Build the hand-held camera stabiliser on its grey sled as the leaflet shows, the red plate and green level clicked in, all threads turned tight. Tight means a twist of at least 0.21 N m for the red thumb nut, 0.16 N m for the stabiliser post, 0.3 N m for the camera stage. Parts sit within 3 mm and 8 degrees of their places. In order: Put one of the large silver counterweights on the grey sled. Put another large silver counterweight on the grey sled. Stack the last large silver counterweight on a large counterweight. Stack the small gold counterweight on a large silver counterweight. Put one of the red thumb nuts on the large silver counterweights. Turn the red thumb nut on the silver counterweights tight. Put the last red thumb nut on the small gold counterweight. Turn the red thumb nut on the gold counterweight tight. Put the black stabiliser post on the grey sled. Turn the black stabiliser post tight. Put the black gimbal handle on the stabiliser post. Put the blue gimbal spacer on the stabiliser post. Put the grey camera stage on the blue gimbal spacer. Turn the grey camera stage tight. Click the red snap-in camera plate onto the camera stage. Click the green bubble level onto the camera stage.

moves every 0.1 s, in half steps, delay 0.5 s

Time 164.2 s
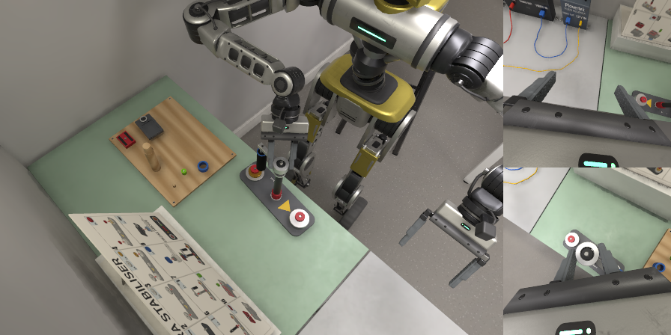C560 R517706367496584445400498505041e468660448 L589693302450572452431502573110e678674360

hold
R500500500500500500510
hold
hold
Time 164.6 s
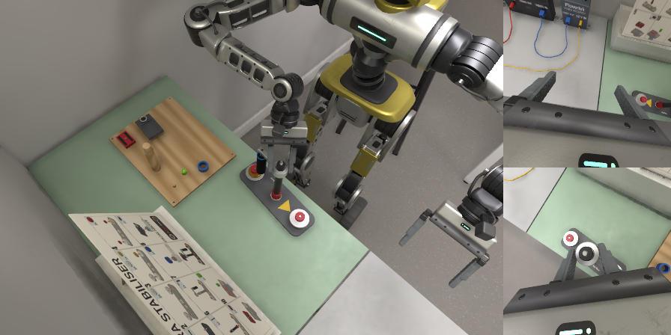C560 R517710367496584445400498504041e469662448 L589693302450572452431501573110e678674360

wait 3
R500470500
R499440502
R491430504
R481440510500502500497
R464466514500508500500
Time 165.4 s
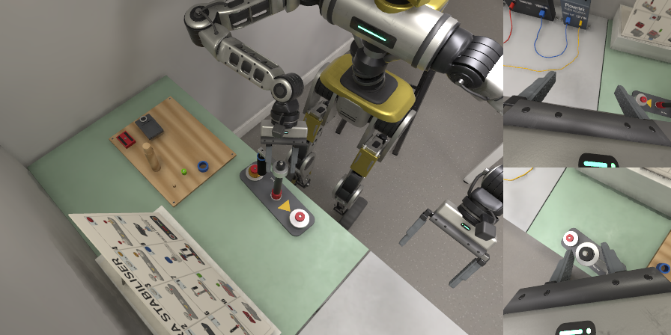C560 R517710367496584445400498504051e469662448 L589693302450572452431502573110e678674360

R450496522501516498500e486488540
R433528528501522498500
R420554535500524500500
R411572539500526500500
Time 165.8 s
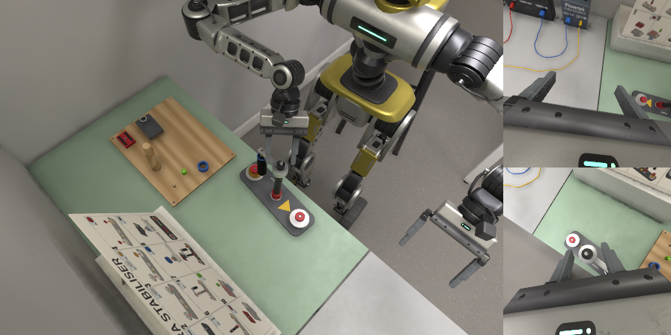C560 R515697368496584445400498505048e467655450 L589693302450572452431502573110e678674360

R407578541501526498500
R405580540501526498500
R404580542500526500500e504520562
R406580543500526500500e506516554
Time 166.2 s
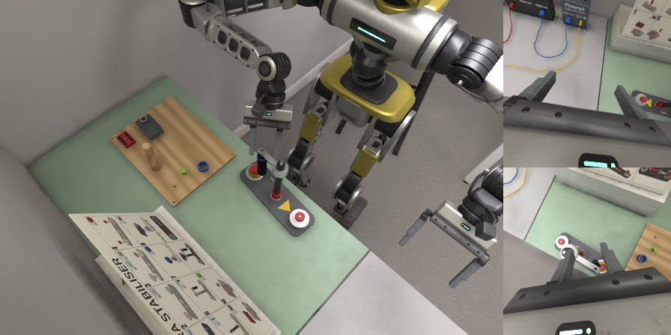C560 R502701374488584447402499520048e464657461 L589693302450572452431501573110e678675359

R410582545500526500500e507516543
R424580544500524500500
R443570543500520500500
R469554538500512500500
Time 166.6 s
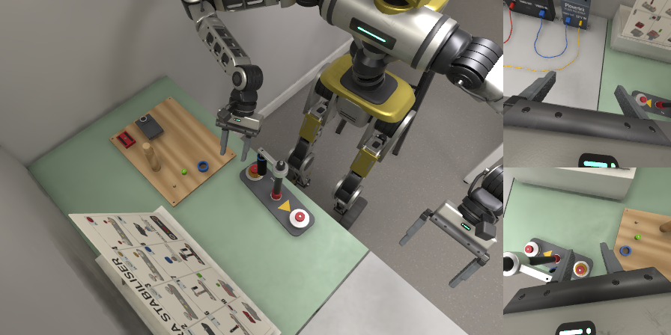C560 R481719383479584450408500538048e464663476 L589693302450572452431501573110e678674359

R490538529
R501524519
R503514511
hold
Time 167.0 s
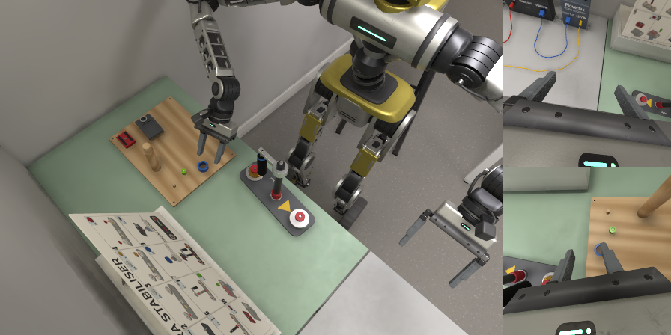C560 R465736393471584455416500554048e466667484 L589693302450572452431501573110e678674360

R502502501
hold
hold
hold
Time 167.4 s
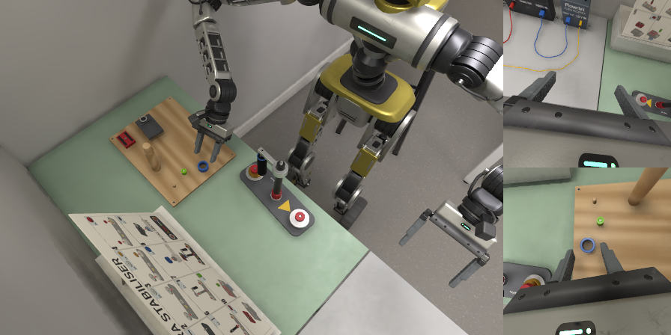C560 R464742397470584455417500555048e467668487 L589693302450572452431501573110e678674360

R494520490
R488540481
R487542479
R489532482
R493518492
R498506499
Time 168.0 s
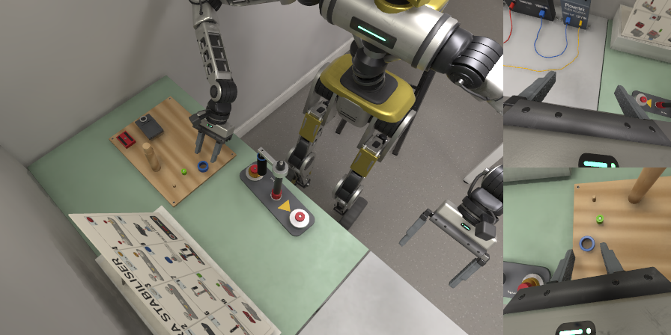C560 R464742397470584455417500555048e467669487 L589693302450572452431502573110e678674360

hold
hold
R500500500500500500474
hold
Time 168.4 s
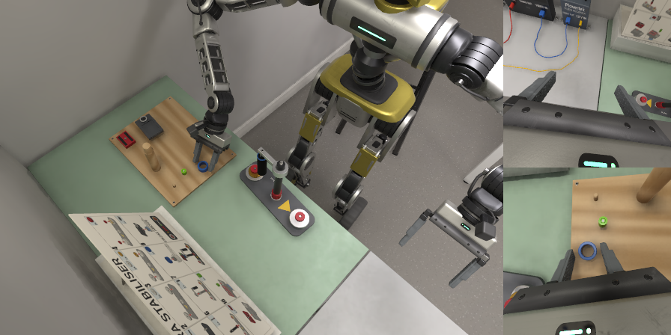C560 R461750393470585456417500555048e468673482 L589693302450572452431502573110e678674360

hold
hold
hold
hold
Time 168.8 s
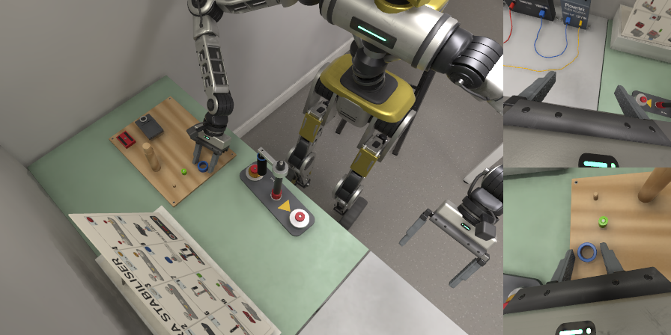C560 R461751393470584455417500555048e468673482 L589693302450572452431502573110e678674360

R504468498
R511434493500498500500e491468508
R532414484500490500500e489462498
R555410472500480500500
R575406462500474500500
R588406456500472500500
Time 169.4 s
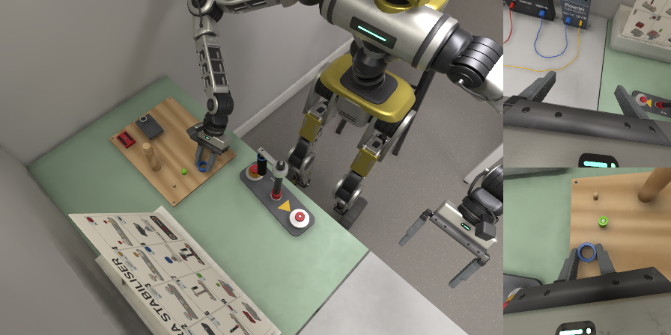C560 R461750393470585456417500555032e467672483 L589693302450572452431502573110e678674360

R591410453500472500500
R588414456501472498500e493468443
R588414456501470498500
R587414457500470500500
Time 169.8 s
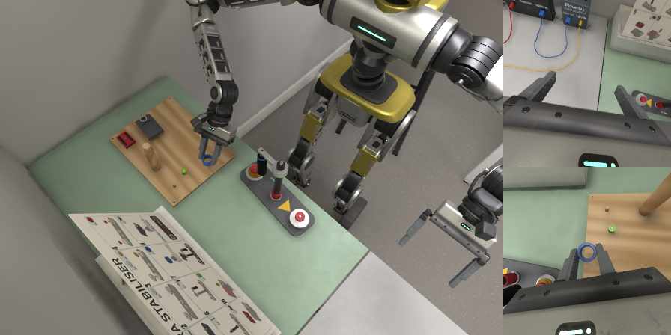C560 R470731389475584452412500547032e465665481 L589693302450572452431502573110e678674360

R586420462500472500500
R581432471500472500500
R572454486500478500500
R562476501498486499500
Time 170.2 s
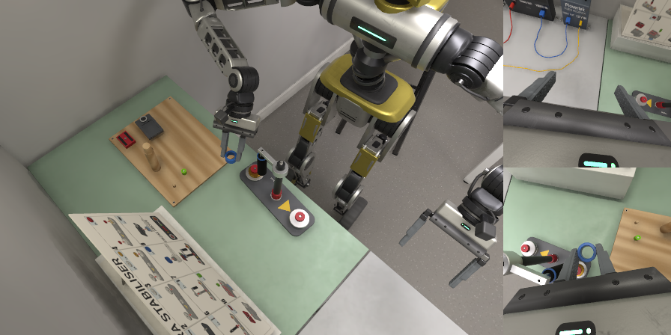C560 R489712379486584448404500527032e464659469 L589693302450572452431502573110e678674360

R547496515
R532508521500498500500e500498496
R518512517
R510510510
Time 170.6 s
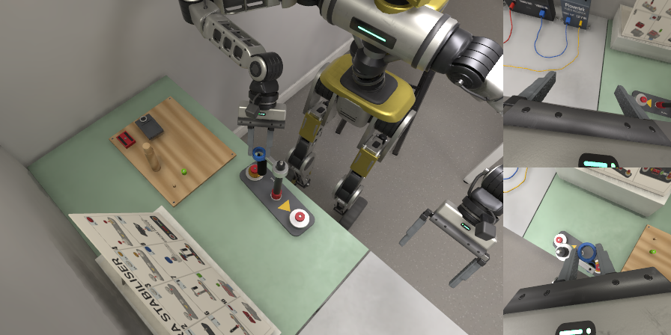C560 R508696372497584447400500506032e465653457 L589693302450572452431502573110e678674360

R506506506
R502502504
hold
hold
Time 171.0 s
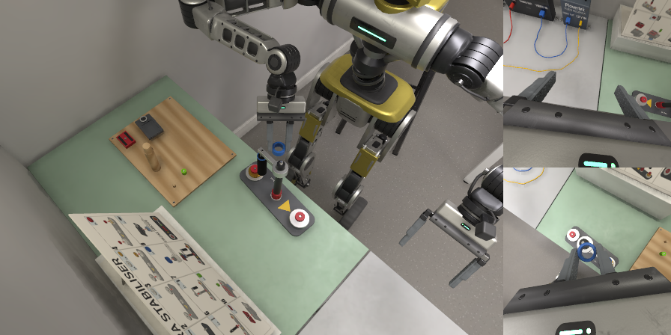C560 R517695375499584446400500501032e466653455 L589693302450572452431502573110e678674360

hold
hold
hold
hold
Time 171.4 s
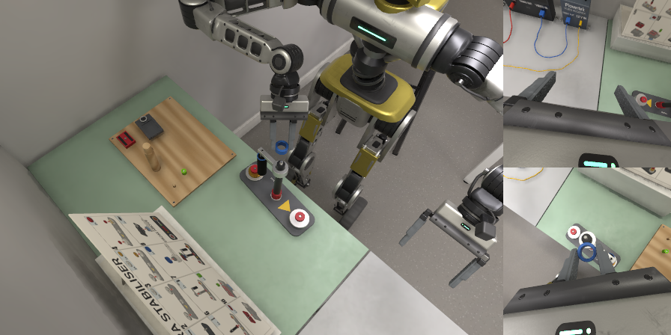C560 R518696376499584446400500501032e466653455 L589693302450572452431502573110e678674360

R498502483
R500506468
R501506466
R500504472
R501502482
R502502489
hold
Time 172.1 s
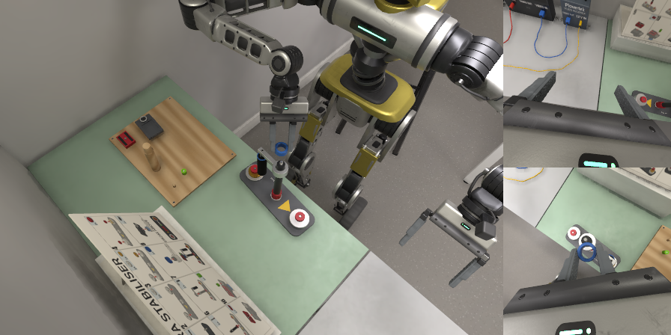C560 R518697373499584446400500501032e466654452 L589693302450572452431502573110e678674360

R499502497
R498510499
R500518500
R500522500
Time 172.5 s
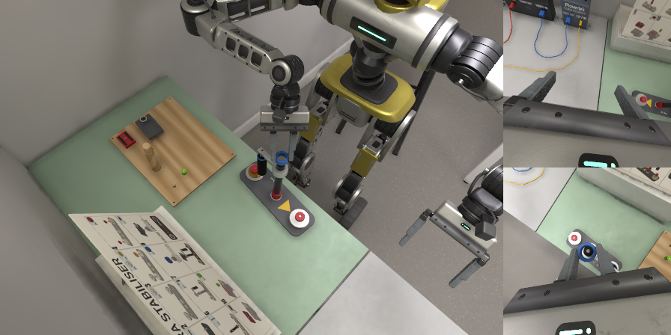C560 R518697368499584446400500501032e468654449 L589693302450572452431502573110e678674360

R500520500
R500514500
hold
hold
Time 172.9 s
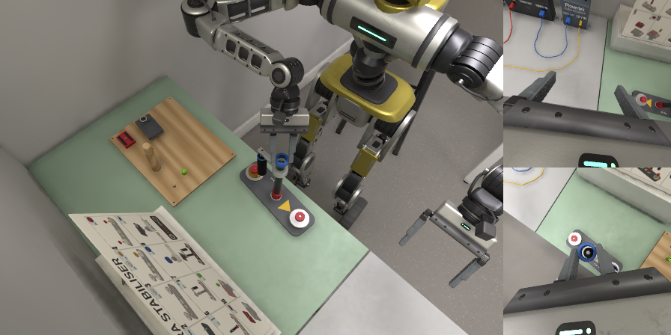C560 R518700368499584446400500501032e468656449 L589693302450572452431502573110e678674360

hold
hold
hold
R499498502
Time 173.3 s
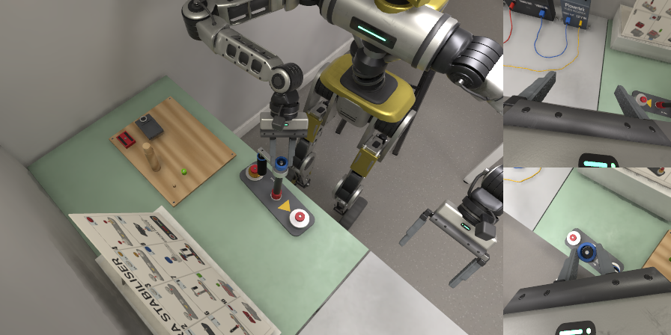C560 R518703368499584446400500501032e468657449 L589693302450572452431502573110e678674360

hold
R500498500
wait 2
R500510500
R500520500
R500516500
R500506500
hold
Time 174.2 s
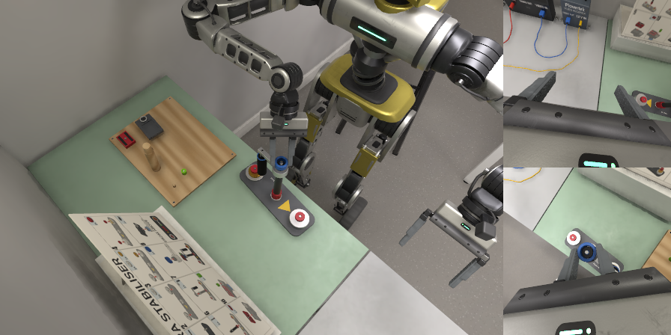C560 R517702368499584446400500501032e468657449 L589693302450572452431502573110e678674360

hold
R500500500500500500514
hold
hold
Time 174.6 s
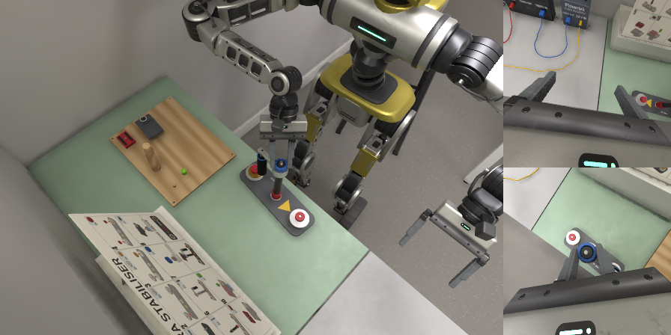C560 R517705368499584446400500501032e468659449 L589693302450572452431502573110e678674360

hold
hold
hold
R499474502
R495452504501500498524e496466502
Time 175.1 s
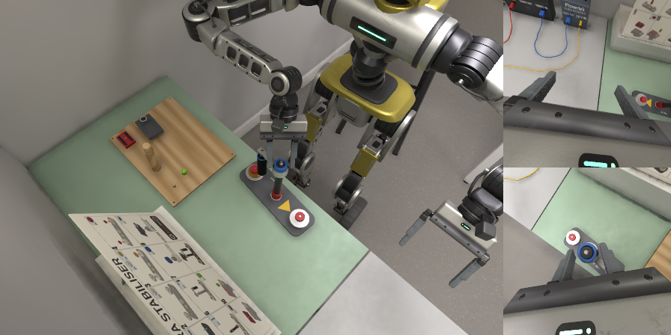C560 R518705368499584446400500501046e468659449 L589693302450572452431502573110e678674360

R480452511503496499500
R461470524507490500500
R432498542512486500500
R409520554515482502500
R401532561515480502500
R401536563515480502500
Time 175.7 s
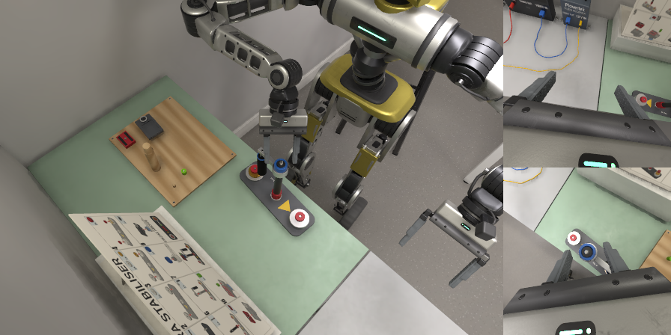C560 R516698369500585447400500500070e467654451 L589693302450572452431501573110e678674360

R401540563517480503500
R402540562516480504500
R401540561516480504500
R400540562516480504500e505500540
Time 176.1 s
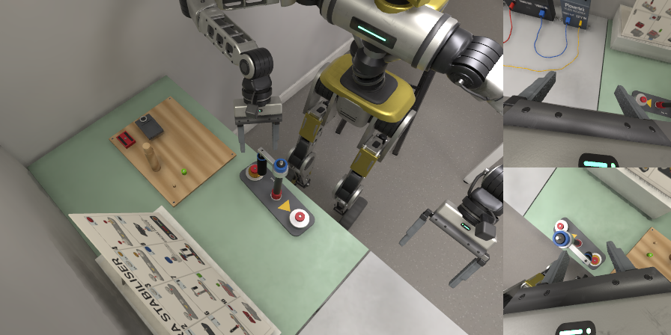C560 R498700380505590456401500488070e463653469 L589693302450572452431501573110e678674360

R401538561515480506500e504496533
R401538561517480507500
R401538561517480507500
R400540562515480506500
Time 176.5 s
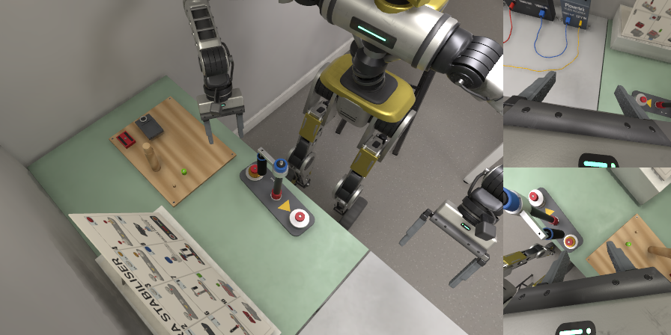C560 R477709394509594468404500473070e464655483 L589693302450572452431501573110e678674360

R398538561514480508500
R398538561513480510500
R398540561515480511500
R398542561515480511500
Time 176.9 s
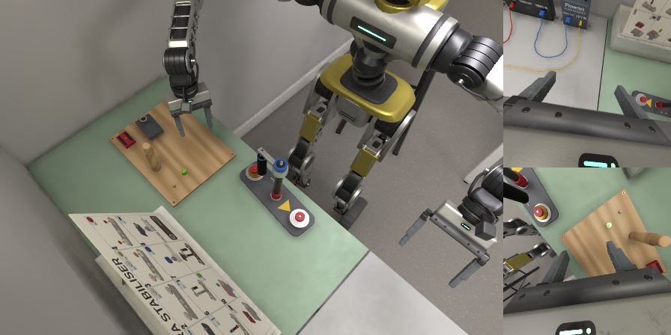C560 R455717407509598481409500459070e465655488 L589693302450572452431501573110e678674360

R407544553513482510500
R424548544511484509500
R453544526507490508500
R477536512502496504500
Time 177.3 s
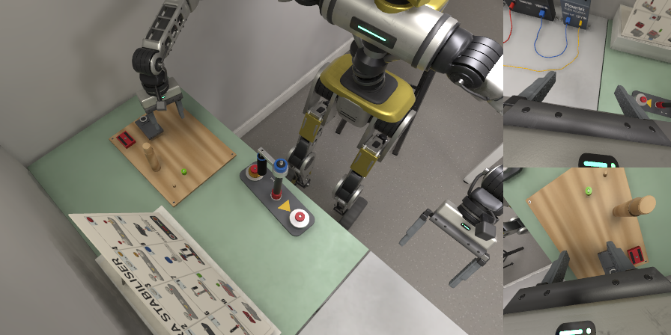C560 R433726421506600492416500446070e465657487 L589693302450572452431501573110e678674360

R489524503
R496516500
hold
R501502498
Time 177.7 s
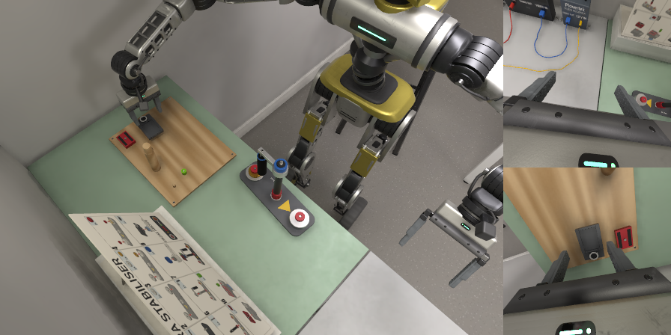C560 R417735430501600500422501437070e464661481 L589693302450572452431502573110e678674360

hold
hold
hold
R500518500
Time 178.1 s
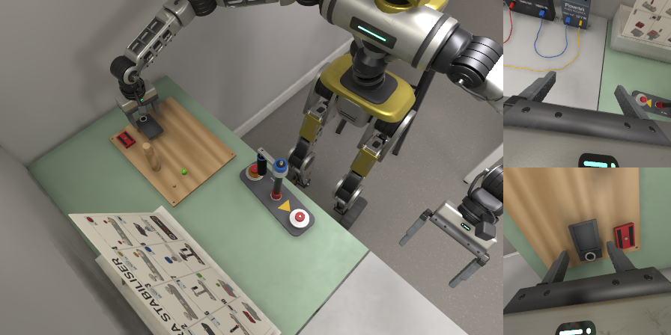C560 R415739431501600500422501437070e464663479 L589693302450572452431502573110e678674360

R501534498
R501540498
R500536500
R500532500
R500524500
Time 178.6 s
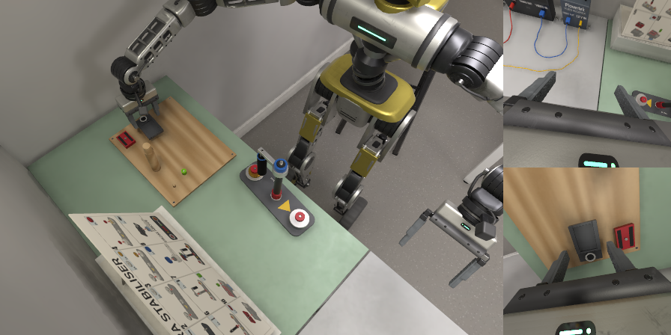C560 R415740431500600500422500437070e465663479 L589693302450572452431502573110e678674360

R500512500
hold
hold
R500500500500500500474
